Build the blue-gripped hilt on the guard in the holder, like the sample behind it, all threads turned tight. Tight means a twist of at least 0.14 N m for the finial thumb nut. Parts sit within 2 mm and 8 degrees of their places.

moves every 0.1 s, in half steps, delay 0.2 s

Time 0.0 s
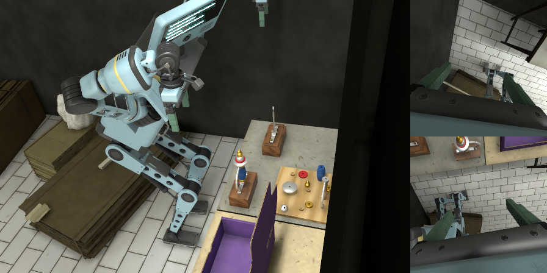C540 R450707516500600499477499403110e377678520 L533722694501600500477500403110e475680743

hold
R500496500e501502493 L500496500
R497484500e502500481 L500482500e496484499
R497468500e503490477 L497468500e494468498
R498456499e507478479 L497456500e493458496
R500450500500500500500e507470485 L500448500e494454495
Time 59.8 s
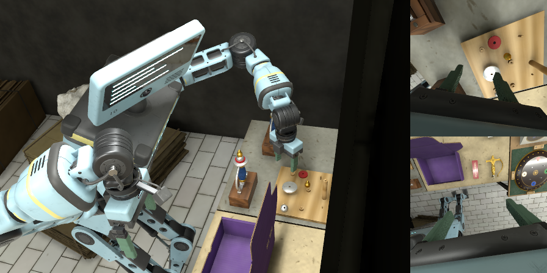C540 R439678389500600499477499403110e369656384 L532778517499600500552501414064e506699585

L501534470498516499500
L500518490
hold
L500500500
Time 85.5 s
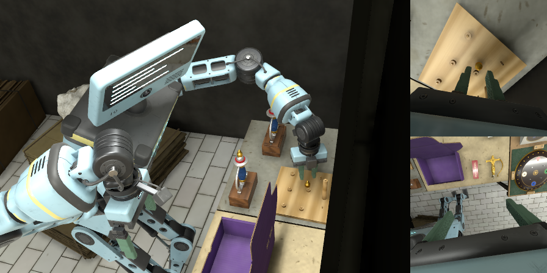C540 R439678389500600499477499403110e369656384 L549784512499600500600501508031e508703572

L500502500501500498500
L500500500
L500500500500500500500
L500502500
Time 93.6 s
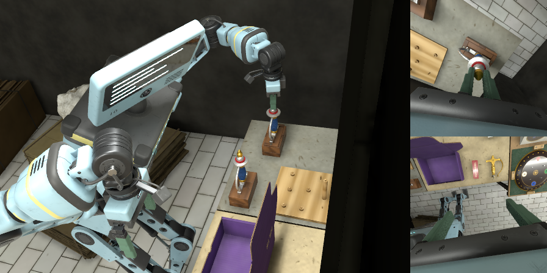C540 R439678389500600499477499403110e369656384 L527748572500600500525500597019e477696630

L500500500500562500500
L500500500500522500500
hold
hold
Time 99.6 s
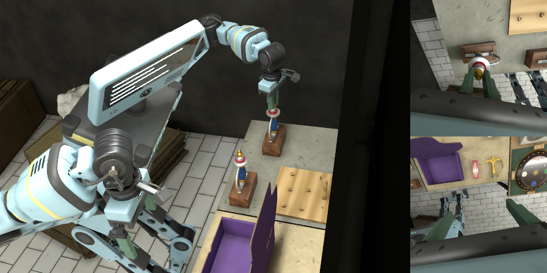C540 R439678389500600499477499403110e369656384 L527748572500600500424500435019e477694630

L498500499499606502500e499500502
L500500500499604502500
L499500502499606502500
L499500502499604502500e499504502
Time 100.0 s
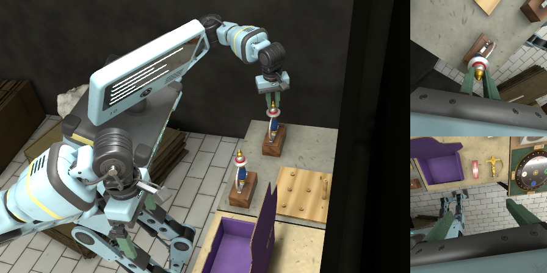C540 R439678389500600499477499403110e369655384 L527748572500600500402500518019e477695630

L497500500499604502500
L500500500502606501500e500498500
L500500500502604501500
L500500500500604500500
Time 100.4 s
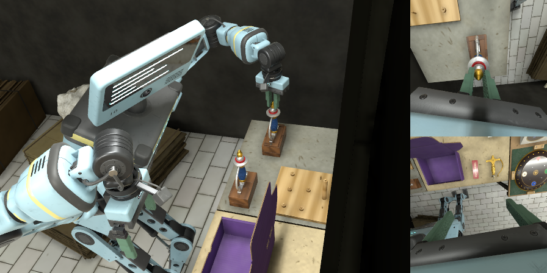C540 R439678389500600499477499403110e369656384 L527748572500600500435501576019e477696631

L499500502499606502500e499502502
L500500500499604502500
L500500500500604500500
L500500500500604500500e499502502
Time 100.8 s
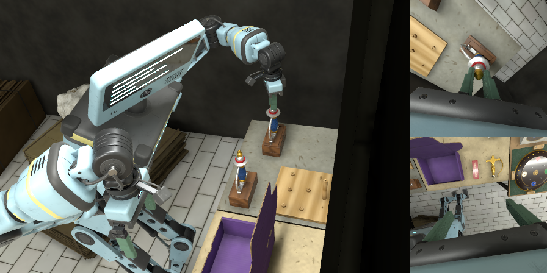C540 R439678389500600499477499403110e369656384 L527748572500600500508500600019e477696631

L500500500499598502500
L500500500499562502500
hold
L500500500500504500500
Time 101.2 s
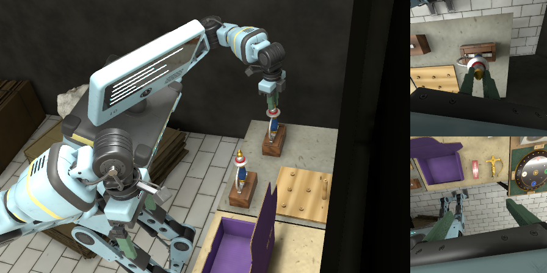C540 R439678389500600499477499403110e369656384 L527748572500600500566500575019e477697631

hold
L500500500500500500510
L500500500499500502507
hold
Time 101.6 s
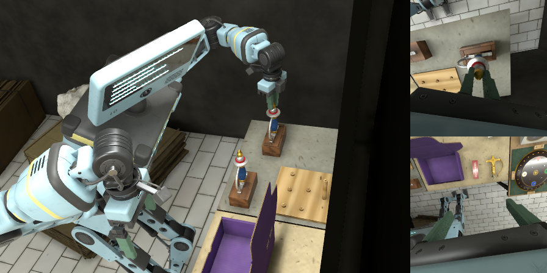C540 R439678389500600499477499403110e369656384 L527748572500600500568500573027e477697631

hold
L500500500500492500500
L500500500501456498500
L500500500501418498500e498490499
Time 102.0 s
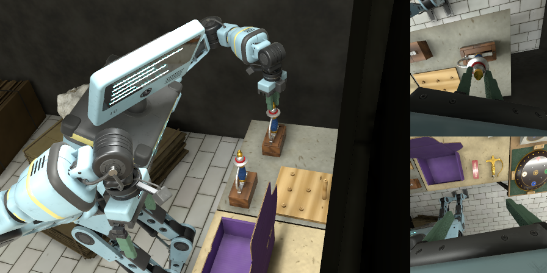C540 R439678389500600499477499403110e369656384 L527748572500600500566500575026e477697631

L500500500500400500500
L500498500500394500500
L499500502500394500500
L500500500501396498500e500498500
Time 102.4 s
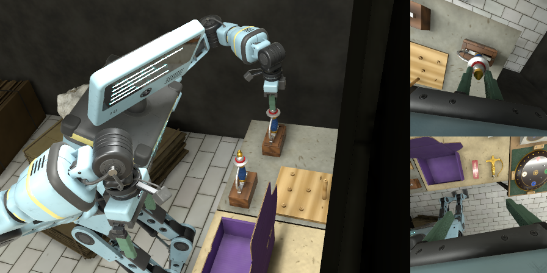C540 R439678389500600499477499403110e369656384 L527748572500600500503500600026e477696631

L500500500503396500500
L500500500500396500500e500490497
L500502500500396500500
L500498500500396500500
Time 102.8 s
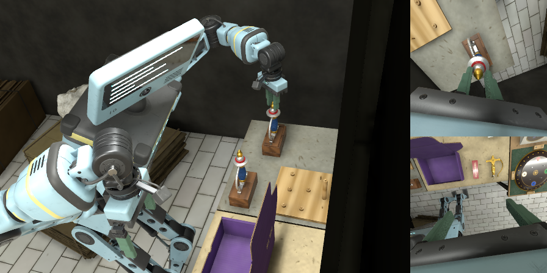C540 R439678389500600499477499403110e369655384 L527749572500600500432500573026e477695630

L500500500500394500500
L500500500501394498500
L500500500501396498500e498490499
L500500500500396500500
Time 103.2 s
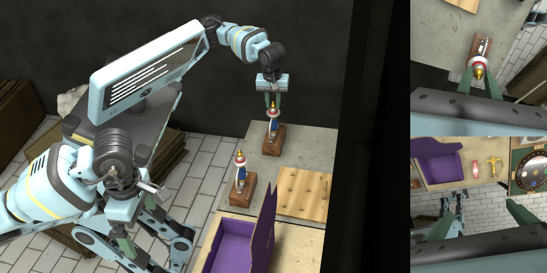C540 R439678389500600499477499403110e369656384 L527748572500600500400500503026e477696631

L500500500500396500500
L500500500500396500500
L500500500500394500500e501498498
L500500500500394500500
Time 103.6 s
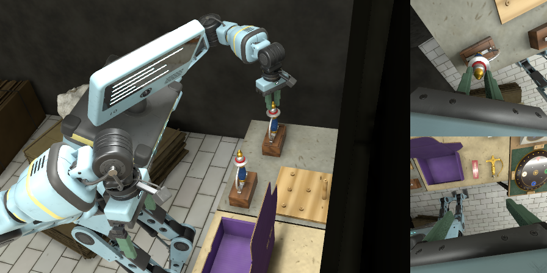C540 R439678389500600499477499403110e369656384 L527748572500600500427500432026e477695630

L500500500500396500500e497492500
L500502500500396500500
L500498500501396498500
L500498500503396500500
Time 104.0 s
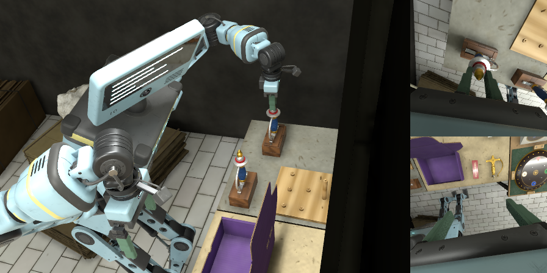C540 R439678389500600499477499403110e369656384 L527749572500600499497499400026e476694630

L500500500500396500500e500496500
L500500500500394500500
L500502500500394500500
L500502500500396500500e500492497
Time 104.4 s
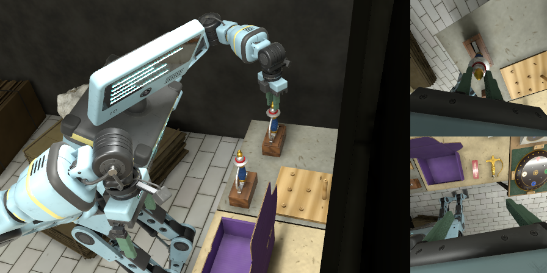C540 R439678389500600499477499403110e369655384 L527748572500600500569500427026e476693630

L500500500501396498500
L500498500501404498500
L500498500500440500500
L500500500500478500500
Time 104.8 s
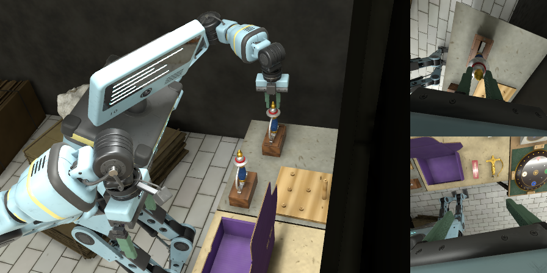C540 R439678389500600499477499403110e369656384 L527748572500600500600500494026e476692630

hold
L500500500500500500485
hold
hold
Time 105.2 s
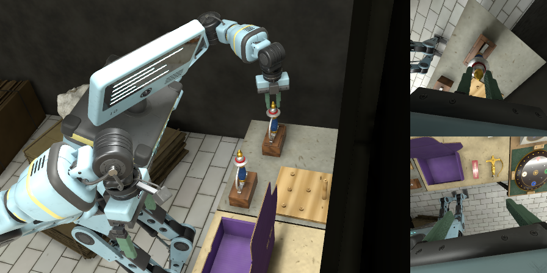C540 R439678389500600499477499403110e369656384 L527748572500600500600500504023e476692630

hold
L500500500500508500500
L500500500500544500500
L500500500500584500500e501500498
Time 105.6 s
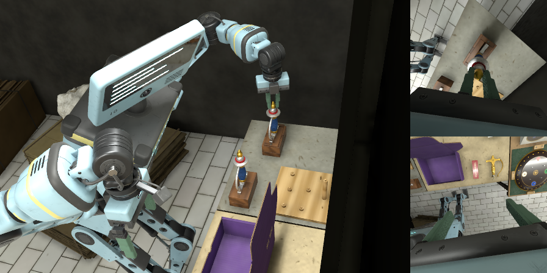C540 R439678389500600499477499403110e369656384 L527748572500600500600500502019e476692630

L500500500499602502500
L500500500499604502500
L500500500499604502500e500500500
L499500502499604502500
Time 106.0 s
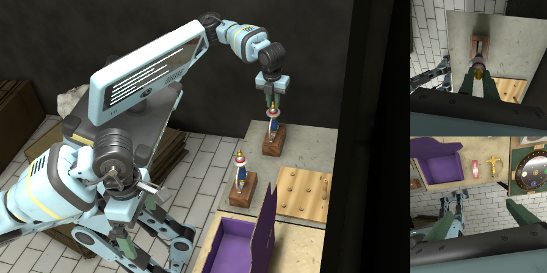C540 R439678389500600499477499403110e369656384 L527748572500600500578500438019e477693630

L497500500499606502500
L498500499500604500500e499500502
L500500500500604500500
L500500500499604502500
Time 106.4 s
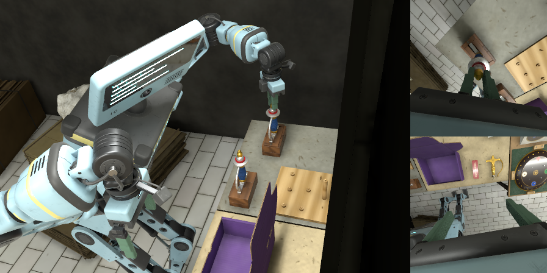C540 R439678389500600499477499403110e369656384 L527748572500600500511500401019e476693630

L500500500499606502500
L500502500499604502500e500500500
L500502500499604502500
L500500500500604500500
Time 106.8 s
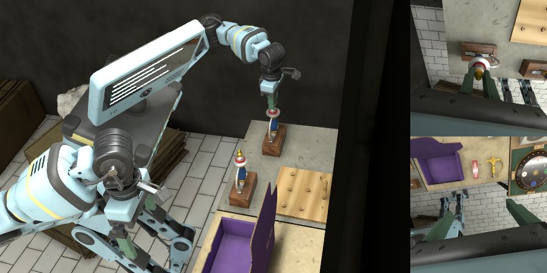C540 R439678389500600499477499403110e369656384 L527748572500600500438500422019e477694630

L500500500499606502500
L500502500499604502500e501500498
L499502502499604502500
L499502502499606502500
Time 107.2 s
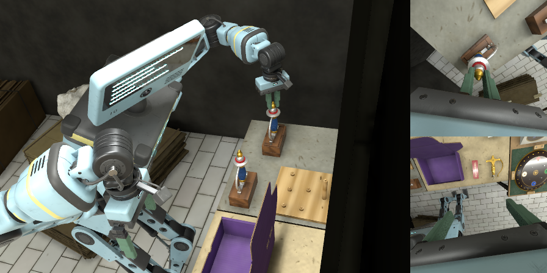C540 R439678389500600499477499403110e369656384 L527748572500600500400500498019e477695630

L499502502499604502500e501502498
L500502500500604500500
L500502500502606501500
L500502500500604503500e500498500
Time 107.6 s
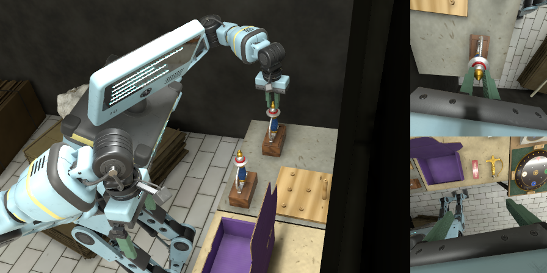C540 R439678389500600499477499403110e369656384 L527748572501600500428501569019e477696631

L499500502499606502500
L499500502499604502500
L500500500500604500500
L502500501500604500500e501500498
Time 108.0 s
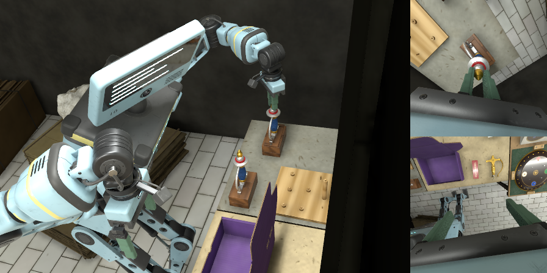C540 R439678389500600499477499403110e369656384 L527748572500600500488500599019e477696631

L502500501499606502500
L500500500499598502500
L500502500500562500500
hold
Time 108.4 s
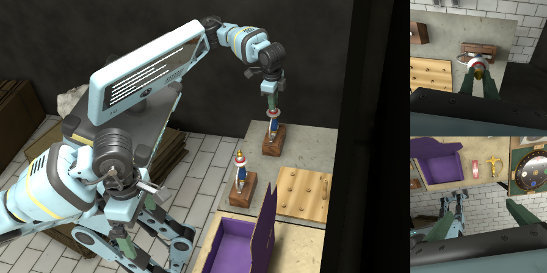C540 R439678389500600499477499403110e369656384 L527748572500600500560500580019e477697631

L500500500
hold
L500500500500500500510
L500500500500500500507
hold
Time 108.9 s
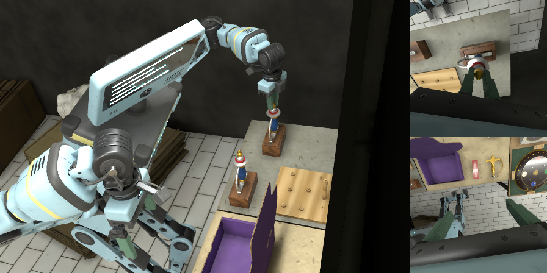C540 R439678389500600499477499403110e369656384 L527749572500600500568500574019e477697631

hold
L500500500500494500500
L500500500500456500500e498490499
L500500500500418500500
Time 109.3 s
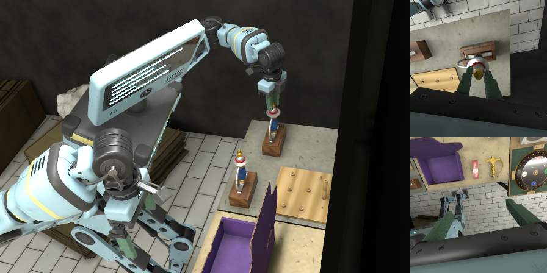C540 R439678389500600499477499403110e369656384 L527749572500600500567500574026e477697631

L500500500500400500500
L500502500500396500500
L500500500501396498500e500498500
L500500500501394498500
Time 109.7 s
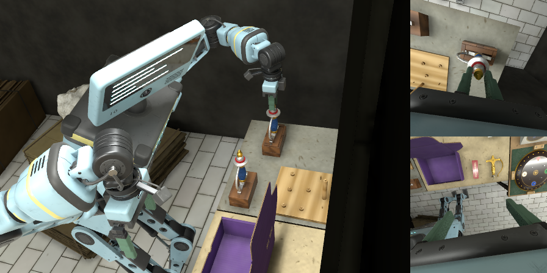C540 R439678389500600499477499403110e369656384 L527749572500600500513500599026e477697631

L500500500500394500500e497492500
L499502502500396500500
L500498500501396498500
L500498500500396500500
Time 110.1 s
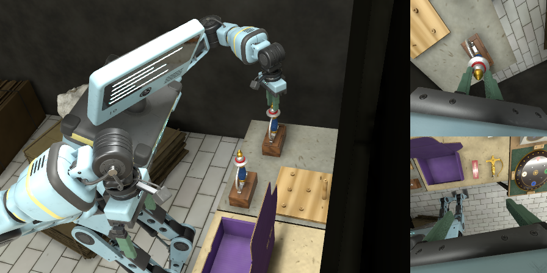C540 R439678389500600499477499403110e369656384 L527749572500600500439500579026e477695631

L500500500500396500500e503496497
L500500500500394500500
L500500500500396500500
L500502500502396501500e503496497
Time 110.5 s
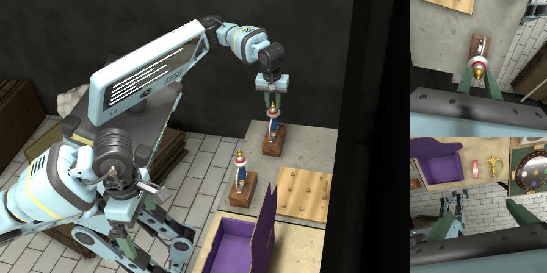C540 R439678389500600499477499403110e369655384 L527748572500600500401500513026e477695631

L500500500501396498500
L500500500501396498500
L500502500500396500500e500492497
L500500500500396500500
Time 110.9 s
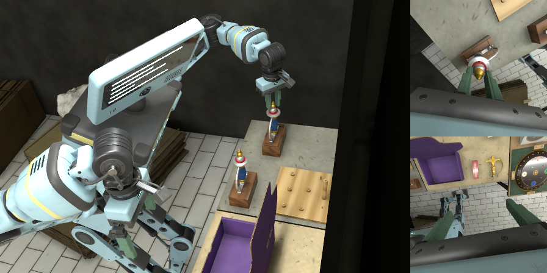C540 R439678389500600499477499403110e369655384 L527749572500600500421500439026e477695631

L500498500500394500500
L500498500500394500500
L500502500500396500500e498492499
L500500500501396498500
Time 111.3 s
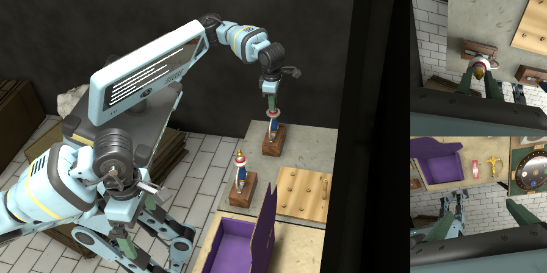C540 R439678389500600499477499403110e369656384 L527748572500600500487500401026e477694630

L500498500501396498500
L500498500500402500500
L500502500500438500500
L500500500500478500500
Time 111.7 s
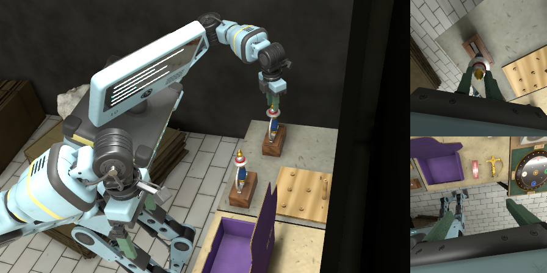C540 R439678389500600499477499403110e369656384 L527748572500600500567500426026e476693630

L500500500
L500500500500500500485
hold
hold
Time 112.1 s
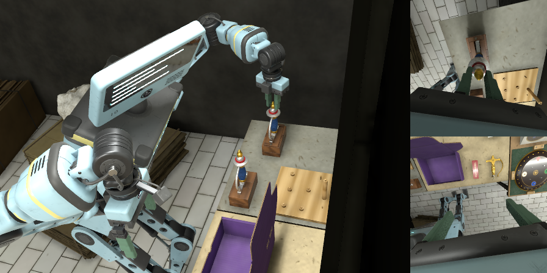C540 R439678389500600499477499403110e369656384 L527749572500600500574500433026e476693630

hold
L500500500500508500500
L500500500500544500500e500496500
L500500500500584500500
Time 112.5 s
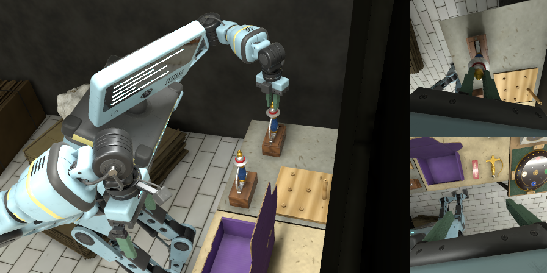C540 R439678389500600499477499403110e369656384 L527749572500600500573500432019e476693630

L500500500499602502500
L500500500499604502500e500502500
L500500500499604502500
L500500500500604500500
